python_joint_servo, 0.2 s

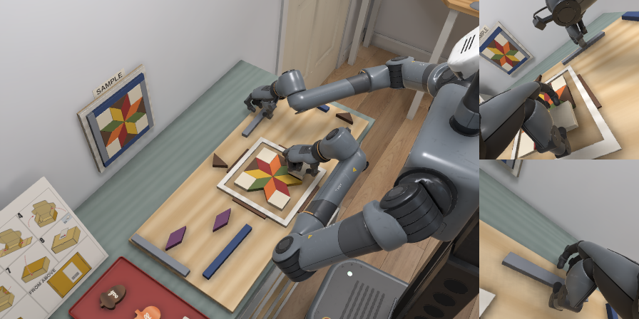R joints 37 47 -52 98 23 -69 69, 641 -196 44, 1 -1 -100, 98 -20 1, 15, tips 18 24 107, 26 68 109, 6 44 75, -13 40 67. L joints 38 31 -78 125 6 -101 93, 408 -25 61, 0 1 -100, -100 -7 0, 27, tips 17 -17 108, 27 -77 109, 6 -45 64, -14 -43 57. Torso joints 675. Camera 132 831 1181, 31 -55 -77, -86 -50 1
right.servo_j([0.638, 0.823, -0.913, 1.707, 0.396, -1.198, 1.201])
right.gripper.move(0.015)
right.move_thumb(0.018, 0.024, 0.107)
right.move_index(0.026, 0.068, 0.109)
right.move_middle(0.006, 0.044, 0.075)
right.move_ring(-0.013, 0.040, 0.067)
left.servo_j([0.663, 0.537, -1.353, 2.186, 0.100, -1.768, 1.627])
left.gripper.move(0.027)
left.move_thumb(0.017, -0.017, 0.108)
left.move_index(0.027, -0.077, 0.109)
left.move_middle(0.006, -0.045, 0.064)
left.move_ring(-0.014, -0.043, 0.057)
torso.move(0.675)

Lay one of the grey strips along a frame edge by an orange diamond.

right.servo_j([0.638, 0.824, -0.913, 1.708, 0.395, -1.197, 1.200])
right.move_index(0.026, 0.067, 0.109)
right.move_middle(0.006, 0.044, 0.076)
right.move_ring(-0.013, 0.040, 0.068)
left.servo_j([0.664, 0.520, -1.359, 2.173, 0.097, -1.768, 1.631])
left.gripper.move(0.012)
left.move_thumb(0.018, -0.025, 0.106)
left.move_index(0.026, -0.068, 0.107)
left.move_middle(0.006, -0.045, 0.063)
left.move_ring(-0.013, -0.042, 0.058)
